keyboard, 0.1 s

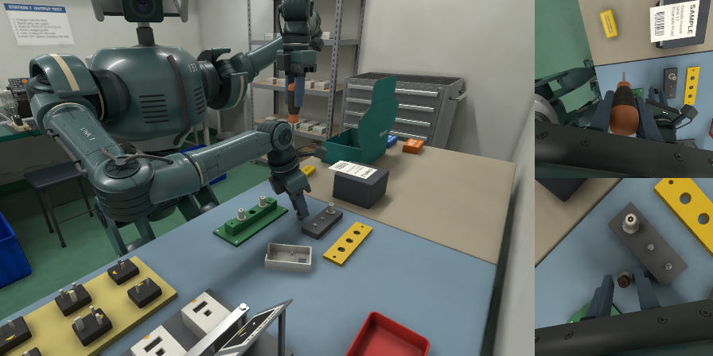R 78 381 613, 31 94 11, 34 0 -94, 30. L 68 147 766, 0 100 -1, 49 0 -87, 29. Base. Camera 413, 0 43 90, 100 1 0

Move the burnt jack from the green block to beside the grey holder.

R> r7 L> x29
